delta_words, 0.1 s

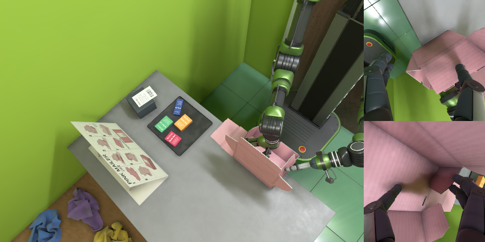R 182 1257 431, -52 85 -3, -84 -50 21, 100, tips 0 -56 145, 12 63 145, -12 59 147. L 374 1195 331, -44 89 11, -88 -40 -25, 126, tips 0 74 145, 12 -72 146, -12 -72 146. Base. Camera 1304, -10 90 43, 99 12 0

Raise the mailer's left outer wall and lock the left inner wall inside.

R left 5 down 15 away 3 tipaway 1 tipleft 1 open 1t500496500i500493502m500499500 L left 16 down 11 away 25 tipaway 5 ccw 9 tipleft 4 close 1t500507498i500496499m500496499 B500500500
